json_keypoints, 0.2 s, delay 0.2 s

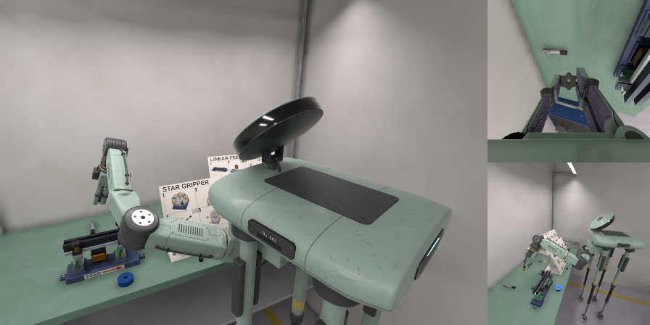R 790 301 1081, 40 22 -89, -90 31 -32, 26. Base. Camera -290 526 1580, 69 -64 -33, -68 -74 3
{"arm": {"points": [742.7, 274.6, 1188.5, 810.7, 293.7, 1088.8, 769.5, 308.0, 1074.0]}, "base": [0.0, 0.0, 0.000]}

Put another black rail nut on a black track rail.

{"arm": {"points": [718.7, 308.5, 1189.0, 774.5, 331.5, 1084.8, 755.9, 330.5, 1076.6]}}
